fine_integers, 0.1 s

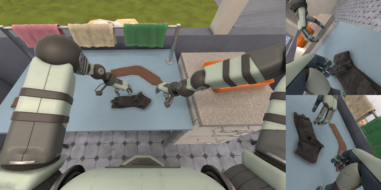R 469 -102 926, 0 0 -100, 82 57 0, 60, tips 13 3 105, 18 75 106, 3 75 106, -10 76 102. L 498 108 901, 0 0 -100, -4 100 0, 50, tips 11 -8 104, 20 -71 107, 2 -71 106, -11 -68 103. Base. Head 0 57. Camera 125 0 1478, 54 0 -84, 0 -100 0
46889,-10176,92571,-14572,-27794,8,5986,1253,281,10463,1754,7528,10554,333,7525,10551,-1044,7596,10198,49778,10806,90102,-599,31381,-26,5034,1089,-814,10367,1979,-7110,10735,237,-7105,10594,-1053,-6776,10260,0,0,0,-3,9999

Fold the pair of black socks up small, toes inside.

46888,-10201,92567,-14574,-27796,14,6003,1248,262,10455,1747,7522,10545,337,7545,10552,-1040,7609,10195,49700,12380,89634,-1011,31381,-20,5161,1171,-736,10373,1838,-7135,10589,329,-7127,10567,-1092,-7085,10245,4,6,0,-7,9996
